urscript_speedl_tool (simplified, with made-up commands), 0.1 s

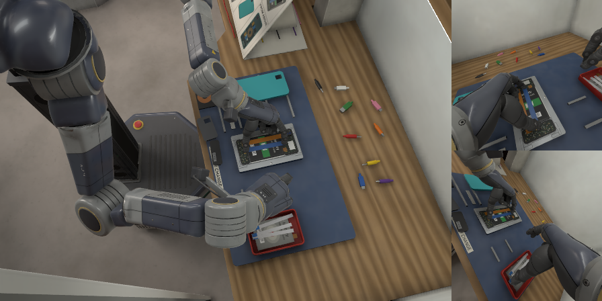R 51 801 205, 0 100 0, 73 0 68, 96, tips 15 -12 123, 24 105 124, 6 106 125, -10 41 65, -21 39 60. L 69 880 369, 10 88 -46, -98 0 -20, 59, tips 16 4 124, 15 -94 125, 6 -45 63, -10 -43 56, -22 -41 51. Base. Camera 920, -3 93 37, 100 4 0

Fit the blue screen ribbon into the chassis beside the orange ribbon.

right: speedl(in_tool([0.000, 0.000, 0.000, 0.00, 0.00, 0.00]), a=5)
right: rq_move(0)
right: set_thumb([0.000, 0.000, 0.000])
right: set_index([0.000, 0.000, 0.000])
right: set_middle([0.000, 0.000, 0.000])
right: set_ring([0.000, 0.000, 0.000])
right: set_little([0.000, 0.000, 0.000])
left: speedl(in_tool([-0.015, -0.001, 0.018, 0.00, 0.00, 0.00]), a=5)
left: rq_move(140)
left: set_thumb([0.000, 0.000, 0.000])
left: set_index([0.000, 0.000, 0.000])
left: set_middle([0.000, 0.000, 0.000])
left: set_ring([0.000, 0.000, 0.000])
left: set_little([0.000, 0.000, 0.000])
set_base([0.000, 0.000, 0.00])
